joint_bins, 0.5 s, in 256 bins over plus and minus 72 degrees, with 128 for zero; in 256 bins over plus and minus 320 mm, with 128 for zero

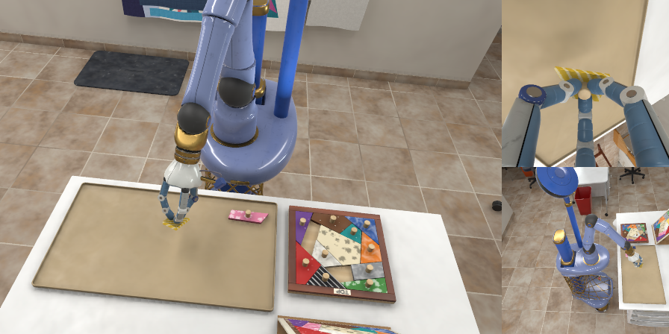R joints 10 5 -3 133 -2 14 28, 471 -103 998, 45 -12 -89, 67 -62 42, 8, tips 0 -14 146, 10 5 146, -10 5 146. Torso joints 546. Base. Camera 1047 68 1788, -70 0 -72, -8 99 7

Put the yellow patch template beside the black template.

113 133 147 123 115 125 101 0 128 128 128 128 128 128 128 128 128 128 128 128 128
